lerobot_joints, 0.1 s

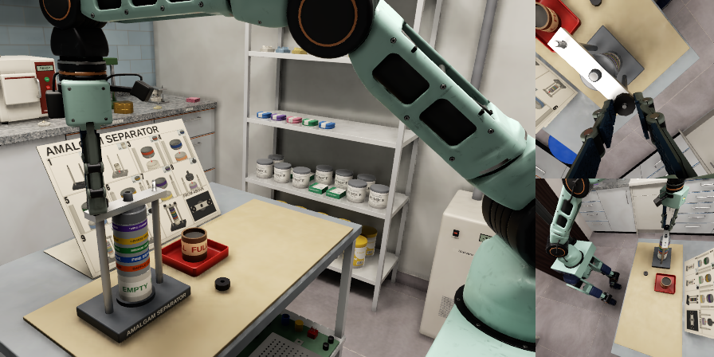R joints -34 45 -20 52 14 84 134, 597 269 252, 0 1 -100, -90 43 0, 31. Torso joints 388. Base. Camera 25 579 502, 57 -75 -33, -79 -61 4
{"j1.pos": -34.3, "j2.pos": 45.2, "j3.pos": -20.0, "j4.pos": 52.4, "j5.pos": 14.4, "j6.pos": 84.2, "j7.pos": 134.2, "grip.pos": 22, "t1.pos": 388.4, "forward.pos": 0.0, "left.pos": 0.0, "turn_left.pos": 0.0}

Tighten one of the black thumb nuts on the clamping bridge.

{"j1.pos": -35.7, "j2.pos": 45.9, "j3.pos": -23.3, "j4.pos": 52.0, "j5.pos": 16.4, "j6.pos": 84.9, "j7.pos": 150.7, "grip.pos": 33, "t1.pos": 388.5, "forward.pos": -0.1, "left.pos": -0.2, "turn_left.pos": 0.0}
